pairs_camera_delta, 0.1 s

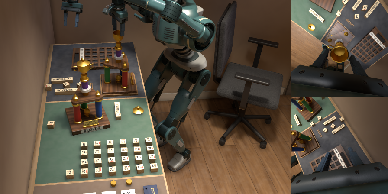R -430 -419 2064, -12 98 16, -98 -14 12, 54. L -141 -344 1862, -4 79 61, -56 -52 64, 68. Base. Camera 1202, 4 -80 -60

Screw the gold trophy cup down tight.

R: position x=+0 y=+0 z=+0 | L: position x=-1 y=+0 z=+0 rotation rx=+1.1 ry=-22.7 rz=-17.2 | base forward=+0 left=+0 turn_left=+0.0
